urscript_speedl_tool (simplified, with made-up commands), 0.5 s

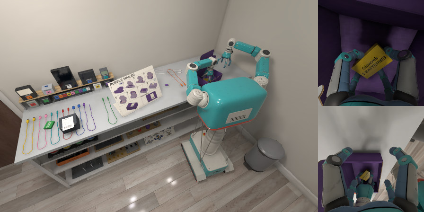R 649 821 1357, -9 99 -7, -9 -8 -99, 107, tips 0 -60 123, 60 0 124, 0 60 124, -61 0 124. L 495 952 1267, 0 100 -2, -100 -1 -8, 74, tips 0 45 123, 29 0 122, 0 -43 123, -29 0 123. Base. Camera 973, 0 73 69, 100 0 0

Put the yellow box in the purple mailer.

right: speedl(in_tool([0.000, 0.000, 0.000, 0.00, 0.00, 0.00]), a=5)
right: rq_move(38)
right: set_thumb([0.000, 0.000, 0.000])
right: set_index([0.000, 0.000, 0.000])
right: set_middle([0.000, 0.000, 0.000])
right: set_ring([0.000, 0.000, 0.000])
left: speedl(in_tool([-0.001, 0.000, 0.008, 0.00, 0.00, 0.02]), a=5)
left: rq_move(135)
left: set_thumb([0.000, 0.010, 0.002])
left: set_index([0.015, 0.000, 0.007])
left: set_middle([-0.001, -0.017, 0.005])
left: set_ring([-0.015, 0.000, 0.006])
set_base([0.000, 0.000, 0.000])
